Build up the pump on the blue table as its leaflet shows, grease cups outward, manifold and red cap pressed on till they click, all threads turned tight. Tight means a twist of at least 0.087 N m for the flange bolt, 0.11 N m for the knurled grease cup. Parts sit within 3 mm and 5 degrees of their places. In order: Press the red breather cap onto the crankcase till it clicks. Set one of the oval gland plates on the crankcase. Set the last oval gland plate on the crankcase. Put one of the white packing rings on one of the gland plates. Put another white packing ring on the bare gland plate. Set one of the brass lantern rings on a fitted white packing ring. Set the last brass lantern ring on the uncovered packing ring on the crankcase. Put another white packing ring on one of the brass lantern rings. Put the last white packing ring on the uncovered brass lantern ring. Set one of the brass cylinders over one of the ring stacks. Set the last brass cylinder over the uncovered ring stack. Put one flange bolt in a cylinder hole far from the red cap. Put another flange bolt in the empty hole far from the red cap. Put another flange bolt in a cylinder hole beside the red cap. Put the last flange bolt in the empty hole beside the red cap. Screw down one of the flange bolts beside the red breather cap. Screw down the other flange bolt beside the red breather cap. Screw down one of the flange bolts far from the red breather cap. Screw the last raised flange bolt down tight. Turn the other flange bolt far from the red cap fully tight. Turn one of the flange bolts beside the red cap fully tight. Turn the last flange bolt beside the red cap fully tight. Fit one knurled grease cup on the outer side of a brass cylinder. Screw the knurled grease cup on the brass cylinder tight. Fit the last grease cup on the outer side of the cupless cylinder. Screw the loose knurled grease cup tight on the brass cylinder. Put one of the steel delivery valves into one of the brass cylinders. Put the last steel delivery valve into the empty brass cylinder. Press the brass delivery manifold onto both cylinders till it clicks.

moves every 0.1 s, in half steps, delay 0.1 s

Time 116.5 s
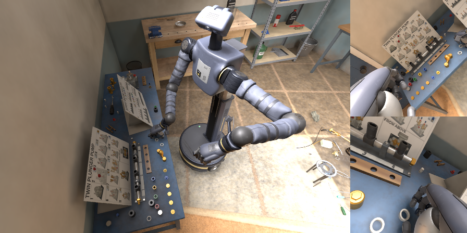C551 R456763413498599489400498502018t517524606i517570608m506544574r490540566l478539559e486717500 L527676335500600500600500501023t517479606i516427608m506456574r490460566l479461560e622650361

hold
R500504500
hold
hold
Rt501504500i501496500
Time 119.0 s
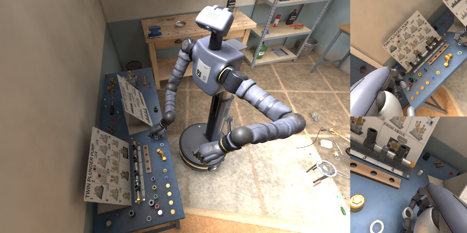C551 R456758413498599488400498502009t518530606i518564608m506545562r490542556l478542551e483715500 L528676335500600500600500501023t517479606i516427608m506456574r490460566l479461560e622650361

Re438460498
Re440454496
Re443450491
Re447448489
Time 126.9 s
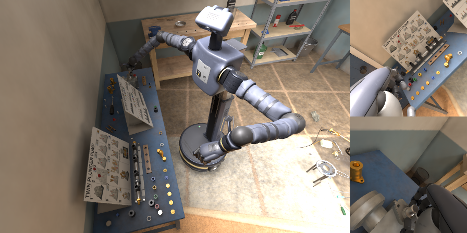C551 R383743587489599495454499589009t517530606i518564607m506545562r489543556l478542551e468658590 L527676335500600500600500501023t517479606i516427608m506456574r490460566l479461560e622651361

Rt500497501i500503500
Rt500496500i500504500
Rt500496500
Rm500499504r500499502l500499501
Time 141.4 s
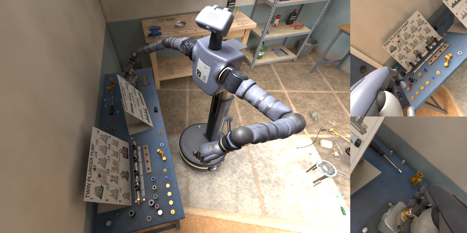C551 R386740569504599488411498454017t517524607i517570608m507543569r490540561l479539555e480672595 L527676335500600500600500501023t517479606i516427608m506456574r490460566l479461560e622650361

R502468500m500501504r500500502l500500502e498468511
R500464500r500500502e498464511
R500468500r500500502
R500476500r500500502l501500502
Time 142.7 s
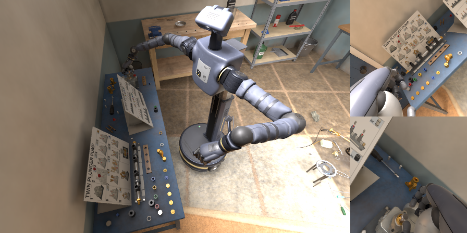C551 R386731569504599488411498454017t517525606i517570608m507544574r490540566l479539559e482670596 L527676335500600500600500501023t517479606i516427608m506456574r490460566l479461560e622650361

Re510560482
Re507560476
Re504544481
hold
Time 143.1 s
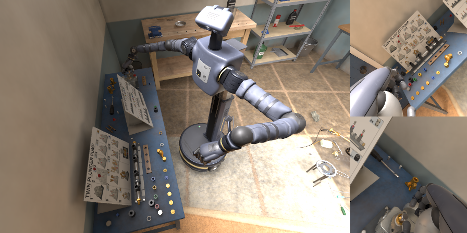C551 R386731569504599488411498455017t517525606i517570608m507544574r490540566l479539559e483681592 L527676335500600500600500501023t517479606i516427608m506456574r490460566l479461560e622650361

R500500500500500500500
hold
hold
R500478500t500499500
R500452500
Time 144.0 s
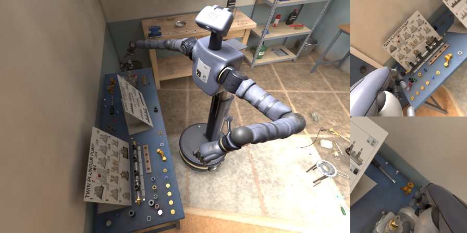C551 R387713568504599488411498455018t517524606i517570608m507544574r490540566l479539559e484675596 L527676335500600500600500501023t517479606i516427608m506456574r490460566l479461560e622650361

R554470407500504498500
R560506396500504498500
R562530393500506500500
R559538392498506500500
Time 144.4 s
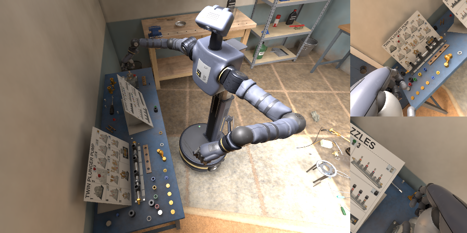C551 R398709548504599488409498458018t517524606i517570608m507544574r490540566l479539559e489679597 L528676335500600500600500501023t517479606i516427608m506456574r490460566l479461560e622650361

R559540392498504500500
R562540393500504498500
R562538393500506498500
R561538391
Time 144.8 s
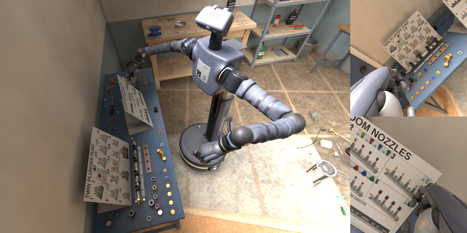C551 R411717525503599488408498461018t517524606i517570608m507544574r490540566l479539559e489683594 L528676335500600500600500501023t517479606i516427608m506456574r490460566l479461560e622650361

R561538391498504500500
R560540394498506500500
R562540393498506500500
R561538391500504500500
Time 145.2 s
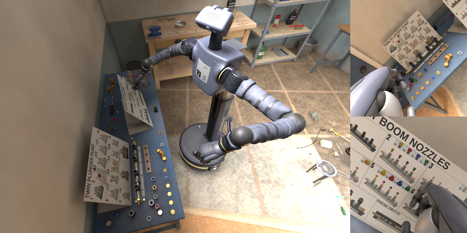C551 R424726502503599487406498465018t517524606i517570608m507544574r490540566l479539559e486696584 L527676335500600500600500501023t517479606i516427608m506456574r490460566l479461560e622650361

R561538391500504500500
R560540394500506500500
R562540393500506500500
R562538393500504500500
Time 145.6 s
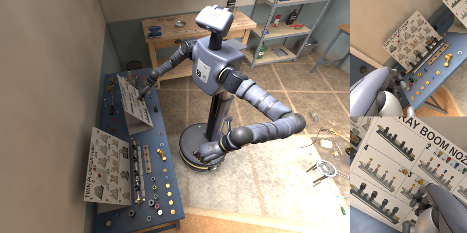C551 R437734479502599488405498469018t517524606i517570608m507544574r490540566l479539559e486713563 L527676335500600500600500501023t517479606i516427608m506456574r490460566l479461560e622650361

R562538393500504500500
R560540394500504500500
R558540396500506500500
R557536400e528526408
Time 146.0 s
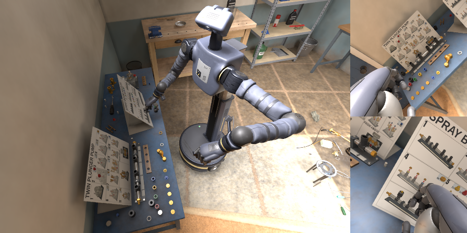C551 R450743456502599488404498472018t517524606i517570608m507544574r490540566l479539559e492723541 L528676335500600500600500501023t517479606i516427608m506456574r490460566l479461560e622650361

R551534412500504500500e525518421
R543532424e523512432
R537528439500502500500e522508447
R527524454498502500500e518504459
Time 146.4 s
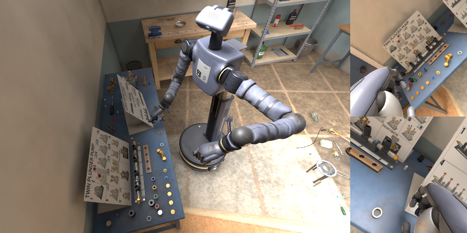C551 R460750438501599488403498475018t517524606i517570608m507544574r490540566l479539559e497726526 L528676335500600500600500501023t517479606i516427608m506456574r490460566l479461560e622650361

R517524472498502500500e512502479
R508522488
R502516500
R500506502500500500500
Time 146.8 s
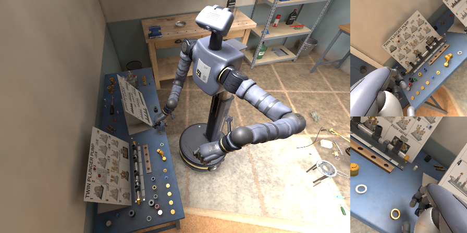C551 R463755432501599487403498476018t517524606i517570608m507544574r490540566l479539559e498726523 L528676335500600500600500501023t517479606i516427608m506456574r490460566l479461560e622650361

hold
hold
R498512488
R497524476
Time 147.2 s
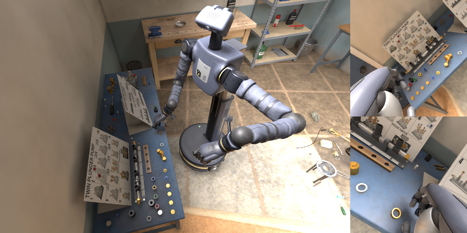C551 R463755432501599488403498476018t517524606i517570608m507544574r490540566l479539559e499726522 L528676335500600500600500501023t517479606i516427608m506456574r490460566l479461560e622650361

R499534478
R499540486
R499536494
R500524498
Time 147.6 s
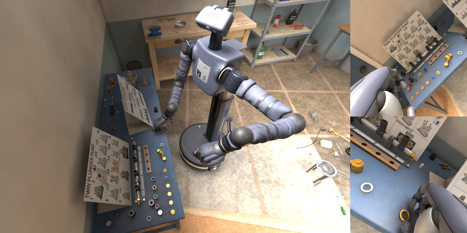C551 R463763428501599488403498476018t517524606i517570608m507544574r490540566l479539559e500726520 L528676335500600500600500501023t517479606i516427608m506456574r490460566l479461560e622650361

R500512500
hold
hold
hold
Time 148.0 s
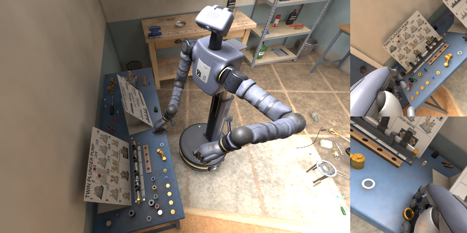C551 R463765428501599488403498476018t517524606i517570608m507544574r490540566l479539559e500726520 L528676335500600500600500501023t517479606i516427608m506456574r490460566l479461560e622650361

Rt500508500i501492500
R500500502t500504500i500499500
Rt500503499i500497499m500500498r500501498l500500498
Rt500497500i500499500m499500500r500501500l501500500
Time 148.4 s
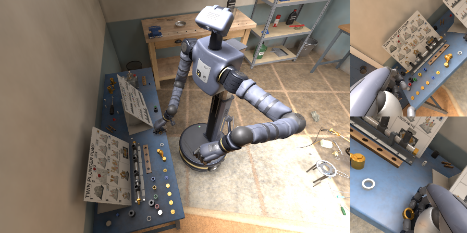C551 R463765428501599488403498476012t517528606i517567608m507544574r490540566l479539559e500726520 L528676335500600500600500501023t517479606i516427608m506456574r490460566l479461560e622650361

Rt500499499i501496499m500500499r500500499
Rt500502499i501495498m500500497r500500497l500501498
Ri501495498r500500497l500500497
Rt500504499m500500497r500500497
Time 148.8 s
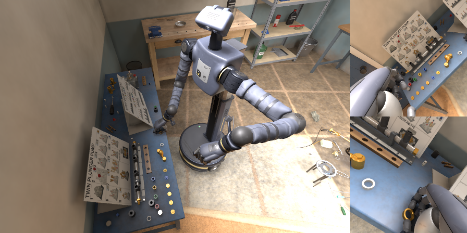C551 R463765428501599488403498476011t517528606i518563607m506544571r490541563l479540557e500726520 L528676335500600500600500501023t517479606i516427608m506456574r490460566l479461560e622650361

Ri500496499m500500497r500500497l501501498
Rt501503499m500500497l501501498
Ri501495499m500500497r500500497l501501498
R500490500t500502499m500500497r500501497l500500498
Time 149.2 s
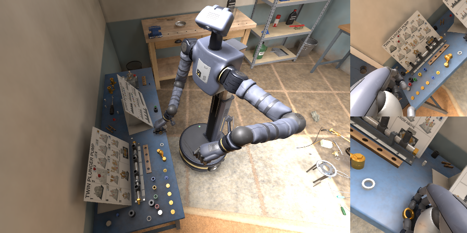C551 R463765428501599488403498476010t518529606i518564607m506544567r490541560l479540554e500726520 L528676335500600500600500501023t517479606i516427608m506456574r490460566l479461560e622650361

R500474500
R500464500m500500497r500501498l500500498
R500466500
R500476500m500501498r499501498l500501498
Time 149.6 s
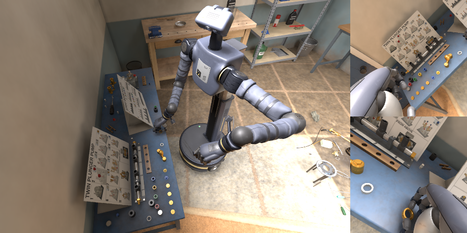C551 R463759428501599488403498476009t518529606i518563608m506544564r490541557l479540552e500726520 L528676335500600500600500501023t517479606i516427608m506456574r490460566l479461560e622650361

hold
hold
hold
Re472492504
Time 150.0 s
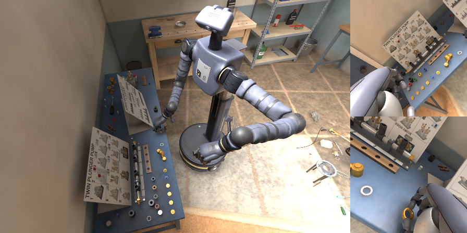C551 R463758428501599488403498476010t518529606i518563608m506545563r490542556l478541551e499726519 L528676335500600500600500501023t517479606i516427608m506456574r490460566l479461560e622650361

R500498498e437480509
Re414470510
Re411464506
Re415458503
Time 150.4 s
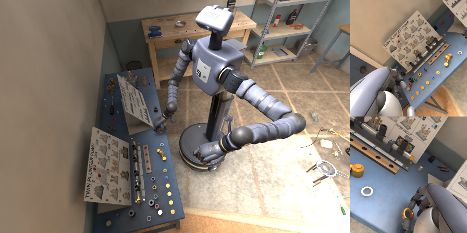C551 R463758428500599488403497476010t518529606i518563608m506545563r490542556l478541551e484721521 L527676335500600500600500501023t517479606i516427608m506456574r490460566l479461560e622650361

Re420452496
Re425448491
Re430444488
R500500502e433440483
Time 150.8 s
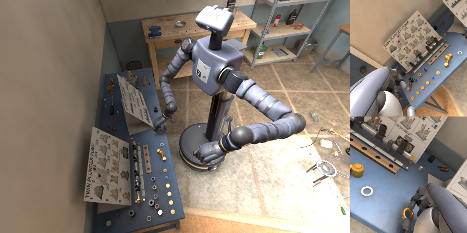C551 R463758428500599487403497476010t518529606i518563608m506545563r490542556l478541551e468710519 L528676335500600500600500501023t517479606i516427608m506456574r490460566l479461560e622650361

Re438436478
Re443434473
Re448432468
Re461444471
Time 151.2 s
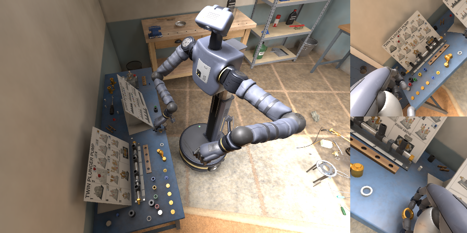C551 R463758428500599487403497476010t518529606i518563608m506545563r490542556l478541551e456696514 L528676335500600500600500501023t517479606i516427608m506456574r490460566l479461560e622650361

hold
hold
hold
hold
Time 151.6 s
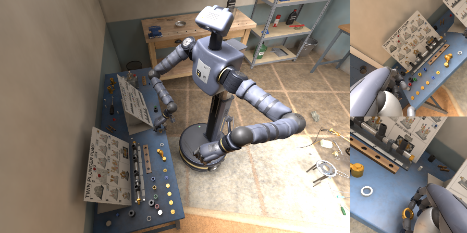C551 R463758428501599488403498476010t518529606i518563608m506545563r490542556l478541551e454693512 L528676335500600500600500501023t517479606i516427608m506456574r490460566l479461560e622650361

R500478500
R498452500
R498420500e479464498
R497400505e473454499
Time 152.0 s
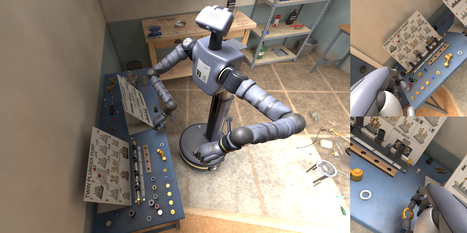C551 R463748428501599487403498476010t518529606i518563608m506545563r490542556l478541551e451689512 L527676335500600500600500501023t517479606i516427608m506456574r490460566l479461560e622650361

R485392528502502500500e468450521
R471402557502506500500e468452552
R455430587500508500500e473458585
R445460607500510500500e480464612
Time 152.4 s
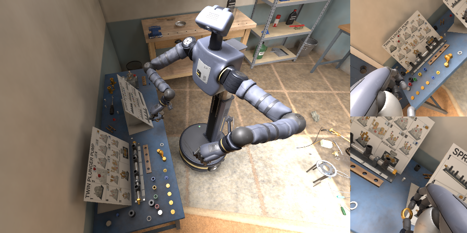C551 R457728439500599488402498479010t518529606i518563608m506545563r490542556l478541551e445679523 L528676335500600500600500501023t517479606i516427608m506456574r490460566l479461560e622650361

R440484616500512500500e493470624
R440496616500512500500e506472629
R440502616502512500500e517468631
R440500616502512500500e527462629
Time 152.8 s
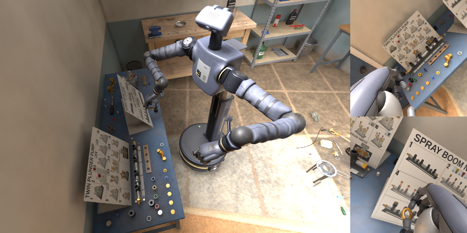C551 R444727464499599488401498488010t518529606i518563608m506545563r490542556l478541551e446672550 L527676335500600500600500501023t517479606i516427608m506456574r490460566l479461560e622650361

R441500618500512500500e540460624
R441500618500512500500e549456617
R440500616500512500500e555452607
R440500616500512500500e561452598
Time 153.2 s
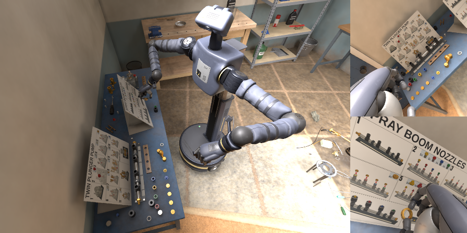C551 R432727489498599488400498497010t518529606i518563608m506545563r490542556l478541551e455663575 L527676335500600500600500501023t517479606i516427608m506456574r490460566l479461560e622650361

R440500616500512500500e565452587
R440500616500512500500
R440500616500512502500
R441500618500512502500
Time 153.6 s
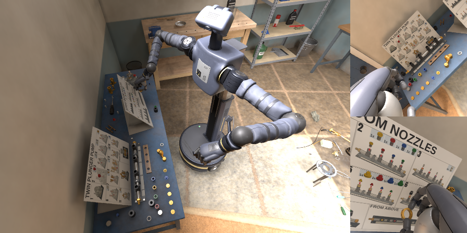C551 R419727514497599488400498505010t518529606i518563608m506545563r490542556l478541551e469653591 L528676335500600500600500501023t517479606i516427608m506456574r490460566l479461560e622650361

R440500616500512500500t498502498i501495497r500501500
R440500616500512500500
R440500616502512500500
R440500616502512500500
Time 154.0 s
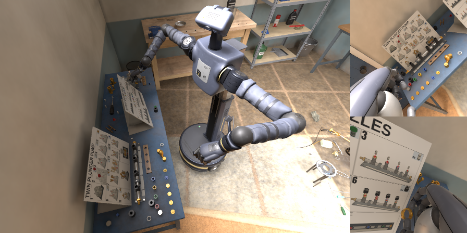C551 R406727539496599489401498514010t517529606i518563608m506545563r490543556l478541551e479647599 L528676335500600500600500501023t517479606i516427608m506456574r490460566l479461560e622650361

R440500616500512502500
R440500616500512502500
R442500614500512500500
R443500608500512500500
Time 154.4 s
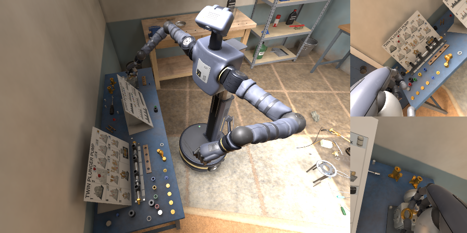C551 R394727564495599489403498523010t517529606i518563608m506545563r490543556l478541551e483645600 L528676335500600500600500501023t517479606i516427608m506456574r490460566l479461560e622650361

R449500598500510502500
R456502585500510502500
R466504570
R472508555502506500500
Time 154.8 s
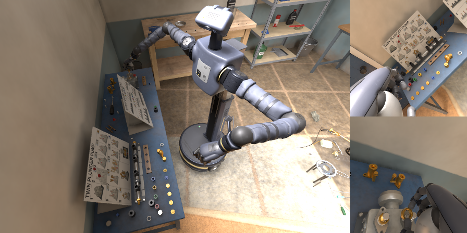C551 R384728582494599489404498529010t517529606i518563608m506545563r490543556l478541551e481646599 L527676335500600500600500501023t517479606i516427608m506456574r490460566l479461560e622650361

R483514534
R493518514
R499512504
R500504500
